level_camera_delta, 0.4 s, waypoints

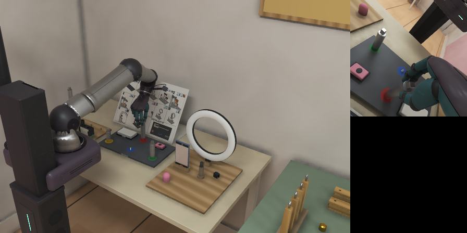R -148 913 1639, 1 100 -2, -43 -2 -90, 17, tips 17 30 124, 24 62 125, 7 61 125, -10 43 56, -22 42 51. Base. Camera 1781, 1 47 88, 100 -2 0

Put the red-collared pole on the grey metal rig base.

R500500501500504500507t500496500i500504500m500504500r500500500l500500500 B500500500
